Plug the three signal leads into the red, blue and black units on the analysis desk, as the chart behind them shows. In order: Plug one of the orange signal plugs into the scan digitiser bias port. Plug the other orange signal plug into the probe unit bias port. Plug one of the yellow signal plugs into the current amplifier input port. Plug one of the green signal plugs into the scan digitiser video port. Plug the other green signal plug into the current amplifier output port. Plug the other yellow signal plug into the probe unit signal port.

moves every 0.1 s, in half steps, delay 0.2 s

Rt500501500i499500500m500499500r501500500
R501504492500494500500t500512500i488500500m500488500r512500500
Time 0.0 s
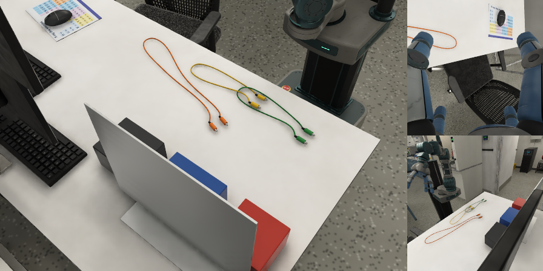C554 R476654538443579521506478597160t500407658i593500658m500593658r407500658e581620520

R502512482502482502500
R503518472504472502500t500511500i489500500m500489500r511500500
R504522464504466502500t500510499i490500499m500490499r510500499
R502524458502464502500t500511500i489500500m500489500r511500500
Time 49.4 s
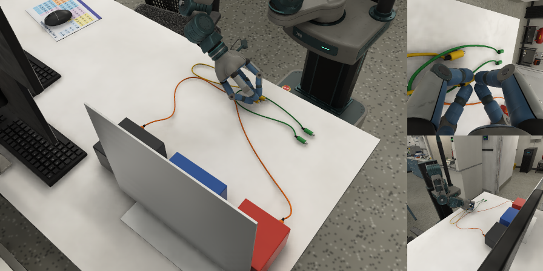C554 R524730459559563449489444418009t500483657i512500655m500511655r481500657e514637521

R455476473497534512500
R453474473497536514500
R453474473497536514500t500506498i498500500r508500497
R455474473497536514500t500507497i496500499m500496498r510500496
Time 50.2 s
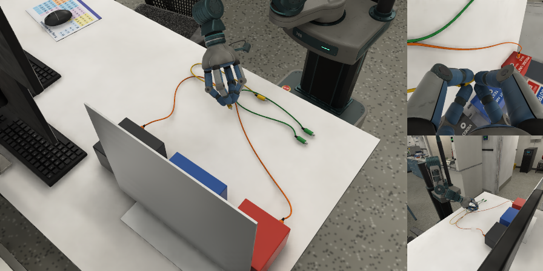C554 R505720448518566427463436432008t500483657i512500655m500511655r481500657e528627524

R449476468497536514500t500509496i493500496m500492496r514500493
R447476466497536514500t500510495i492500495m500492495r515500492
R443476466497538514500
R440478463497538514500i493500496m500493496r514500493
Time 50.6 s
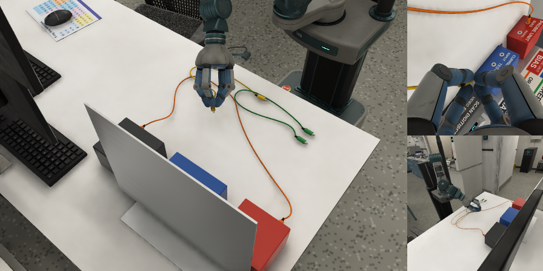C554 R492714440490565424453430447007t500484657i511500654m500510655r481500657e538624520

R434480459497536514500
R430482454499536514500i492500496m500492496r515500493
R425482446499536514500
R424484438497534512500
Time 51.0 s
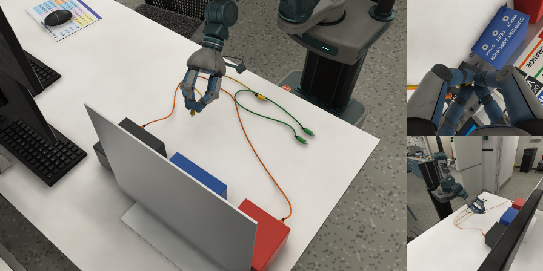C554 R480710433467561428448425460006t500484657i510500654m500509654r482500657e542624514

R432494424497526510500
R439500411499516506500
R448506402500508504500
R456512405
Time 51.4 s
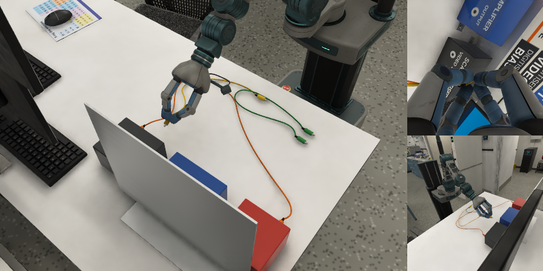C554 R463707418446556437446420474006t500484657i510500654m500509654r482500657e541631497

R468520422
R480524446
R492526479
R504524504
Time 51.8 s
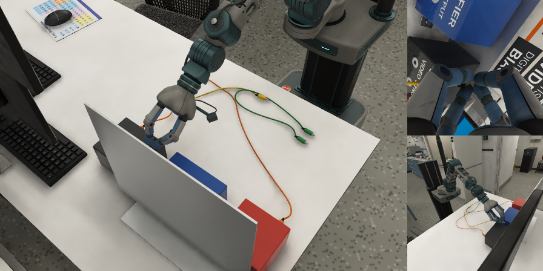C554 R455709401444556438446419476006t500484657i510500654m500509654r482500657e536639487

R505516511t500507496i495500497m500495497r512500494
Rt500505498i499500499m500499499r508500496
Rt500504498i501500500m500501500r507500497
Ri499500500m500499500
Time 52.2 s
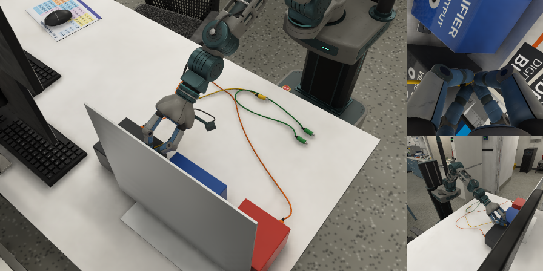C554 R454714400444555438447419476006t500484657i511500654m500510654r481500657e534642485

hold
Rt500504499i499500500m500499500r507500497
Rt500500499i503500501m500504501r503500499
Rt500497500i508500502m500508502r499500500
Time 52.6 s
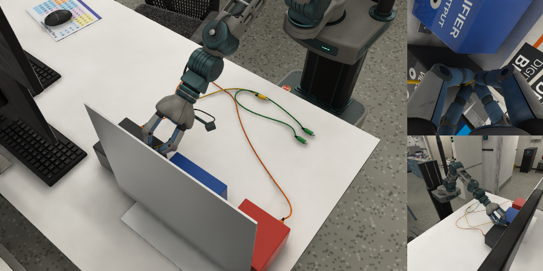C554 R454714400444555438447419476009t500484657i512500655m500511655r481500658e534642485

Rt500496500i509500502m500510502r498500500
Rt500496500
hold
R500502502t500498500
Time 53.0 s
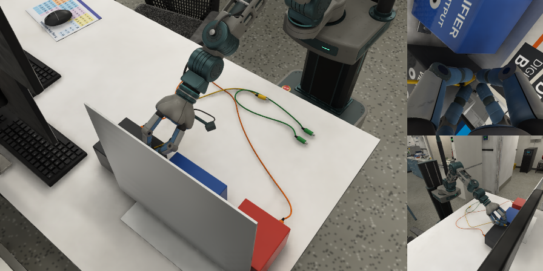C554 R454714399444555438447419476017t500481657i518500657m500517657r479500658e534642485

R502504502t500500501
R502506504t500501500
R501506506t500501500
R499504506
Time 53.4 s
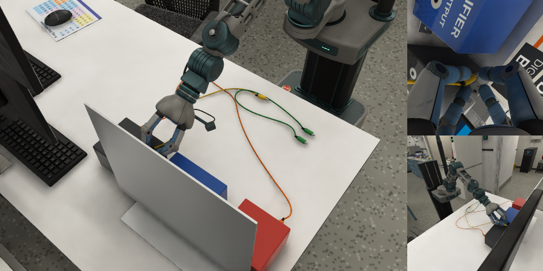C554 R454714400444555438447419476025t500478658i521500657m500522658r479500658e534642485

R500502504
hold
Rr499500499
hold
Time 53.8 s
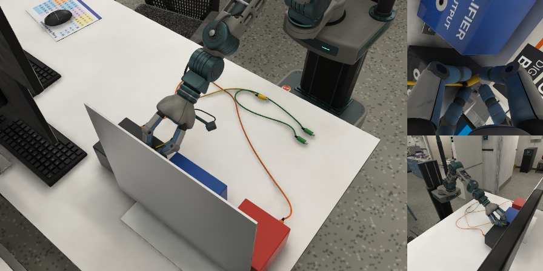C554 R455715401444555438447419476024t500479658i521500657m500522658r479500658e534642485

hold
hold
Rr500500501
R498500502500502500500
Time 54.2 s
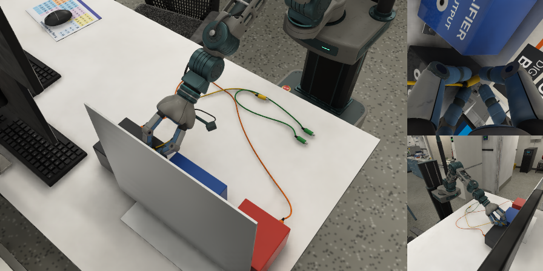C554 R455715401444555438447419476024t500479657i521500657m500522658r479500656e534642485

R500500504496512502500
R502500504491522505500
R502500504494518503500r499500501
hold
hold
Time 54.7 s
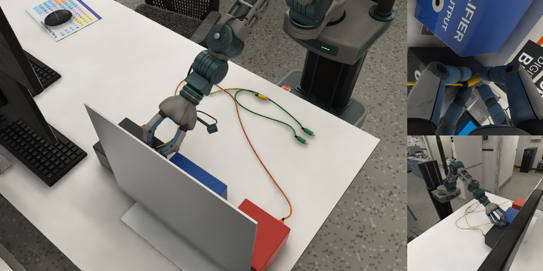C554 R455715401439552441446417483024t500479658i522500657m500522658r479500657e537642483

hold
R500500502500500502500t500505500i495500500m500495500r505500500
hold
Rt500506500i495500500m500495500r506500500
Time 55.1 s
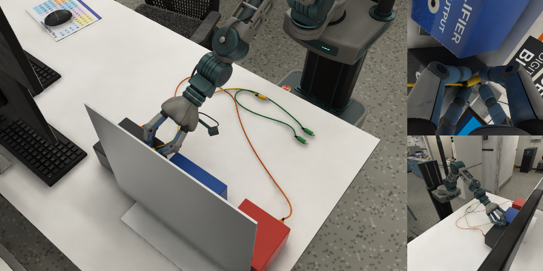C554 R455715401436551442446417485024t500478658i521500657m500522658r479500658e538642482

R498500500t500501499i495500500m500494500r500500499
Ri495500500m500494500
Ri495500500m500494500
Ri495500500m500494500
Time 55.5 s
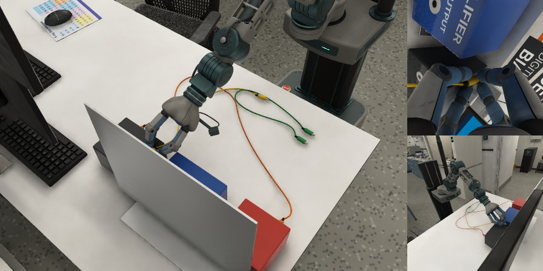C554 R455715401436551442446417486017t500480659i516500658m500515658r481500658e538642482

Ri494500500m500494500
Ri494500499m500498499
Rt500502499i497500499m500497498
Rt500509496i487500492m500486492r512500495
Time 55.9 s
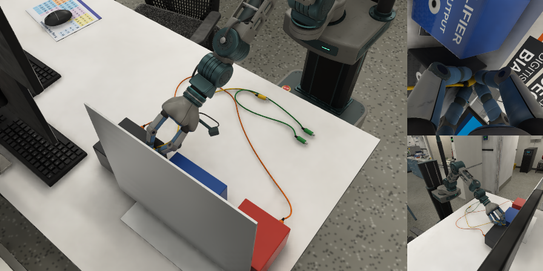C554 R455715401436551442446417486012t500479658i511500659m500511659r480500657e538642482

Rt500517491i476500483m500474483r523500487
Rt500523487i468500476m500466476r531500480
Rm500468476
Rt500520488
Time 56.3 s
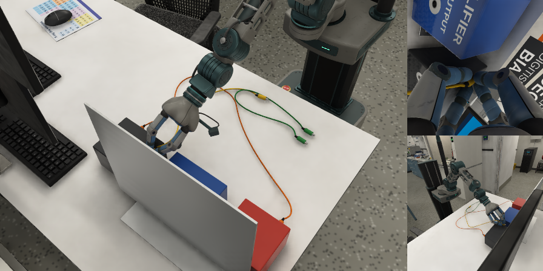C554 R455715401436551442446417486009t500481657i509500657m500509657r483500656e538642482

Rr528500482
Rt500520489
hold
hold
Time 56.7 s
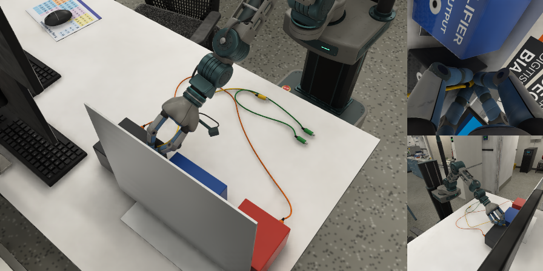C554 R455715401436551442446417486007t500482656i509500657m500508657r483500656e538642482

R498492502502494498500
R499484506504488496500
R508480523505488494500
R519480544503488490500
R535484568498496486500
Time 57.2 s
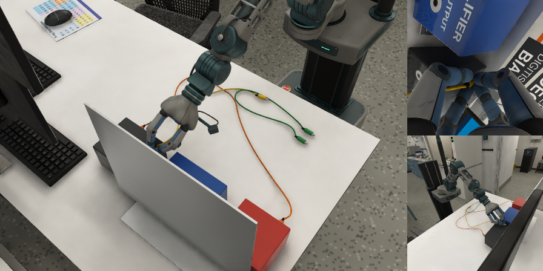C554 R455714402439553441446418482007t500482656i509500657m500508657r483500656e537641484

R552492576490504479500
R578506546487508474500
R594520508485512472500
R601528473485512472500
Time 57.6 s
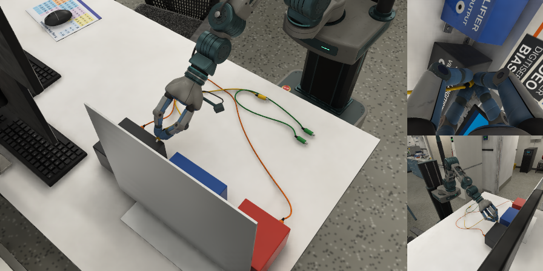C554 R462711414446557438438423483007t500482656i509500657m500508657r484500656e540632495

R603530457485512474500
R596530452486512478500
R592534447486512482500
R585544441485512492500
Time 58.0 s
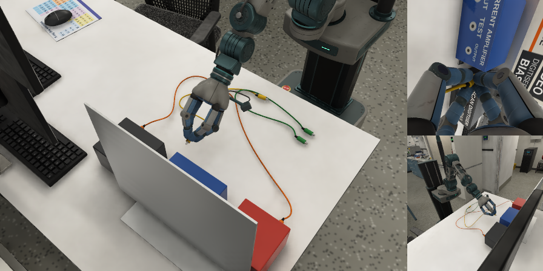C554 R485717411452560436422437499007t500482656i509500657m500508657r483500656e552629491

R575550438486512501500
R559546436489510505500
R541538440491508507500
R513522453493506505500
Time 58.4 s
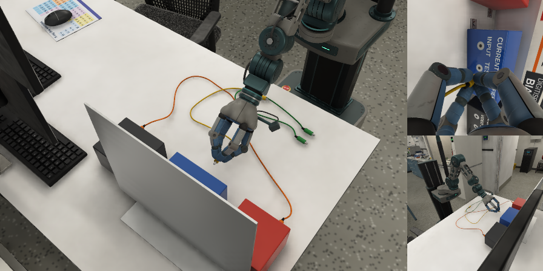C554 R500726400450557434419442510007t500482656i509500657m500508657r483500656e559633481

R491508467
R486500484
Rt500515492i476500483m500475483r522500487
Rt500513494i478500486m500477485r520500489
